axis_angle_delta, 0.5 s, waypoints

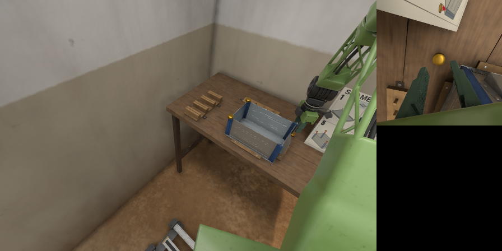R 743 -147 51, 0 0 -100, -100 -6 0, 40. Camera 17 217 706, 66 19 -73, 28 -96 0

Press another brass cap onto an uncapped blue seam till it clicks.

position: 0.0 0.0 -4.9
